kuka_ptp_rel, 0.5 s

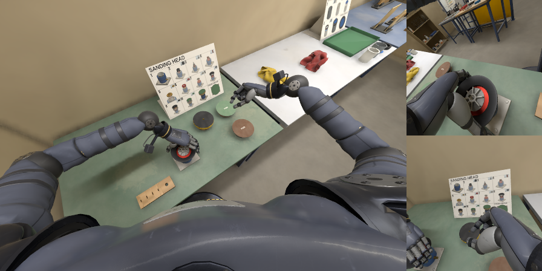R joints 22 58 -26 105 97 -51 18, 501 -202 242, -19 71 -68, 97 26 0, 5, tips 16 33 125, 16 62 125, 7 44 75, -10 40 66, -21 39 60. L joints 50 39 -78 105 86 -59 -43, 374 48 94, -10 1 -99, 17 98 0, 96, tips 17 24 117, 21 -118 116, 3 -110 123, -13 -110 120, -28 -107 101. Torso joints 855. Base. Camera 115 -10 689, 48 -7 -87, -14 -99 0

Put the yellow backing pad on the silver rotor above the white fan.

R: GRIP(40.1)
R: SET_thumb({thumb_x -2.2, thumb_y -26.9, thumb_z 2.0})
R: SET_index({index_x -2.1, index_y 33.9, index_z -1.5})
R: SET_middle({middle_x -2.0, middle_y 12.0, middle_z 23.9})
R: SET_ring({ring_x -0.6, ring_y -1.8, ring_z 12.5})
R: SET_little({little_x -0.2, little_y -1.0, little_z 5.9})
L: SET_thumb({thumb_x -0.8, thumb_y -2.2, thumb_z 0.3})
L: SET_index({index_x 0.0, index_y 3.0, index_z 2.1})
L: SET_middle({middle_x 0.7, middle_y -3.2, middle_z -1.3})
L: SET_ring({ring_x 0.2, ring_y -3.2, ring_z -2.4})
L: SET_little({little_x -0.4, little_y -1.4, little_z -0.5})
